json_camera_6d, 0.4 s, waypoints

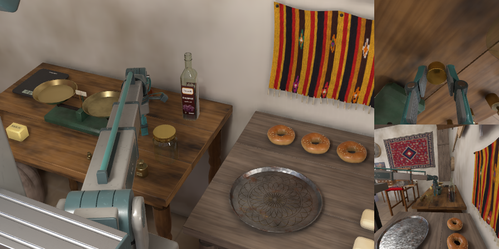R -167 16 1915, 5 80 60, 33 55 -77, 31. Camera 1202, -5 -80 -60
{"arm": {"position": [-0.167, 0.016, 1.915], "rotation": [0.943, -0.234, 0.236, 0.329, 0.551, -0.767], "gripper": 0.031}}

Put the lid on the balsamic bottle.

{"arm": {"position": [-0.135, -0.136, 1.839], "rotation": [0.922, -0.265, 0.281, 0.383, 0.538, -0.751], "gripper": 0.000}}
